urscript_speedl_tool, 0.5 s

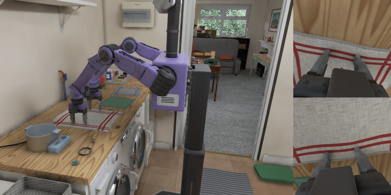R -352 578 1409, 0 100 0, -98 0 18, 66. L -396 577 1179, -1 100 1, -98 -1 19, 66. Base. Camera 1509, 0 33 94, 100 -1 0

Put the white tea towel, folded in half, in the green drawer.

speedl(in_tool([0.000, 0.000, 0.023, 0.00, 0.00, 0.00]), a=5) # right
rq_move(77) # right
speedl(in_tool([0.000, 0.000, 0.022, 0.00, 0.00, 0.00]), a=5) # left
rq_move(75) # left
set_base([0.000, 0.000, 0.000])
